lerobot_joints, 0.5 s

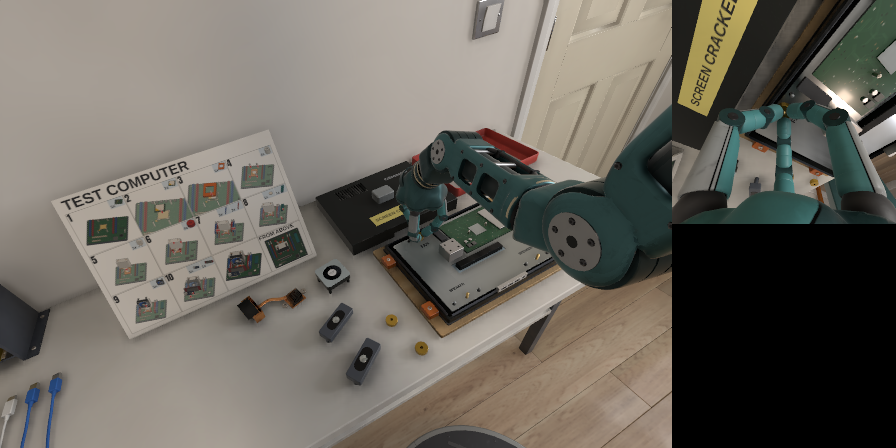R joints -36 11 73 16 -46 155, 409 268 44, 0 0 -100, -58 -81 -1, 7, tips 0 -10 150, 11 7 150, -11 6 151. Torso joints 829. Base. Camera -113 183 559, 65 36 -67, 37 -92 -13
{"j1.pos": -36.2, "j2.pos": 11.0, "j3.pos": 73.1, "j4.pos": 16.0, "j5.pos": -46.5, "j6.pos": 154.8, "grip.pos": 5, "thumb_x.pos": 0.0, "thumb_y.pos": -10.5, "thumb_z.pos": 149.8, "index_x.pos": 11.3, "index_y.pos": 6.5, "index_z.pos": 150.1, "middle_x.pos": -10.7, "middle_y.pos": 6.2, "middle_z.pos": 150.9, "t1.pos": 829.2, "forward.pos": 0.0, "left.pos": 0.0, "turn_left.pos": 0.0}

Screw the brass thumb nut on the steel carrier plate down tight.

{"j1.pos": -33.1, "j2.pos": 12.0, "j3.pos": 74.5, "j4.pos": 28.7, "j5.pos": -56.7, "j6.pos": 132.2, "grip.pos": 7, "thumb_x.pos": 0.0, "thumb_y.pos": -18.7, "thumb_z.pos": 151.9, "index_x.pos": 16.1, "index_y.pos": 9.4, "index_z.pos": 151.4, "middle_x.pos": -15.5, "middle_y.pos": 9.0, "middle_z.pos": 151.1, "t1.pos": 829.3, "forward.pos": -0.2, "left.pos": 0.0, "turn_left.pos": 0.0}
